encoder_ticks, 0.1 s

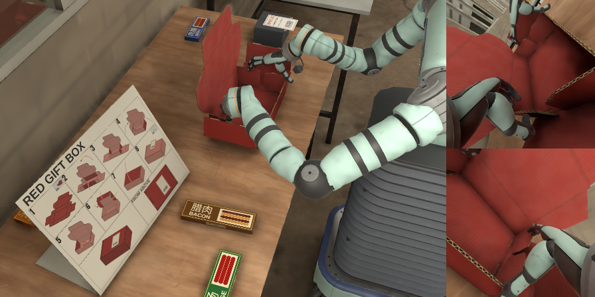R joints 35 11 -24 109 34 -119 75, 518 -109 67, 6 -9 -99, 100 -6 6, 81, tips 13 -31 89, 18 110 89, 3 113 89. L joints 52 44 -40 90 82 -61 -11, 588 131 71, 26 0 -97, -43 90 -11, 21, tips 13 -14 90, 14 -57 91, 6 -38 60. Torso joints 219. Base. Camera 249 1127 1033, 23 -66 -72, -94 -33 0
2448,2175,1772,3292,2438,688,2897,81,13,-31,89,18,110,89,3,113,89,2642,2551,1591,3072,2984,1353,1928,21,13,-14,90,14,-57,91,6,-38,60,219,0,0,2048

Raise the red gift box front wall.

2442,2188,1751,3284,2411,724,2904,81,19,-30,90,18,110,89,3,107,93,2653,2555,1591,3075,2996,1342,1937,16,15,-19,90,14,-58,90,6,-37,62,218,0,0,2048
